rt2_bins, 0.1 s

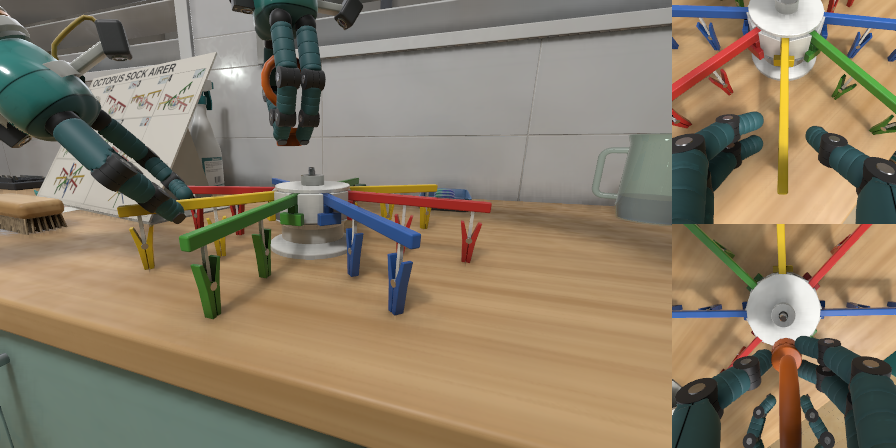R 529 51 1022, 1 0 -100, -90 -45 -1, 17, tips 0 -17 146, 12 17 147, -12 16 146. L 478 157 953, 27 -60 -75, -91 -42 0, 36, tips 0 27 146, 12 -25 146, -12 -26 147. Base. Head 0 14. Camera 195 0 1003, 97 0 -25, 0 -100 0

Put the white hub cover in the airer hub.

0 130 124 126 128 128 128 252 128 128 128 128 128 128 128 128 128 128 128 128 128 128 127 201 128 127 128 128 129 128 128 129 128 128 128 128 128 128
